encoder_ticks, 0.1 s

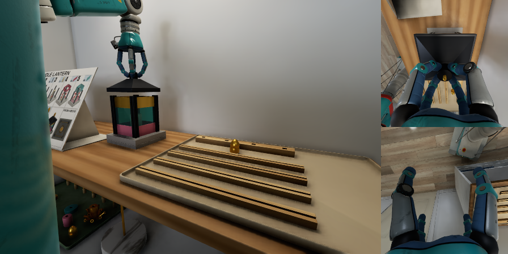R joints 107 78 -68 120 121 -98 10, 354 -246 1050, 0 0 -100, 50 86 0, 126, tips 0 -73 123, 72 0 123, 0 72 123, -72 0 123. L joints 80 103 -63 65 -80 107 48, 366 677 1040, -1 -1 -100, 43 90 -1, 21, tips 0 17 122, 16 0 123, 0 -17 123, -18 0 122. Torso joints 343. Base. Head 51 12. Camera 137 73 986, 61 76 -21, 78 -63 0
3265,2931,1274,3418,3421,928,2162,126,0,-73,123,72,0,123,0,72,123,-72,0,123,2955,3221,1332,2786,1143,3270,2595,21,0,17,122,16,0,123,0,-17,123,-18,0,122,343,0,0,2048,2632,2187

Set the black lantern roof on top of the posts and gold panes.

3265,2931,1274,3418,3421,928,2162,126,0,-73,123,72,0,123,0,72,123,-72,0,123,2953,3223,1332,2791,1145,3265,2599,6,0,-3,110,-14,-2,103,0,15,101,12,-2,102,343,0,0,2048,2631,2187
